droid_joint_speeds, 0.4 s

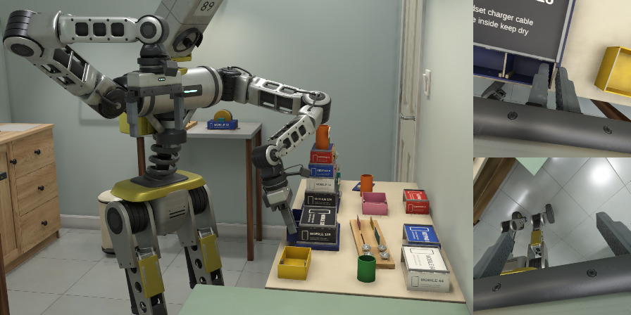R joints -19 125 36 112 -55 88 -142, 362 -293 375, 0 0 -100, 0 -100 0, 110. L joints 78 24 -108 104 56 -82 123, 423 96 56, 28 19 -94, 56 -83 0, 11. Torso joints 460. Base. Camera 1339 -1016 577, -69 69 -22, 71 71 -2

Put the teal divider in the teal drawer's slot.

[-0.01, 0.00, 0.00, 0.01, -0.01, -0.01, 0.00, 0.00, 0.19, 0.12, 0.06, 0.18, 0.18, -0.03, -0.19, 0.90, 0.004, 0.000, 0.000, 0.000]
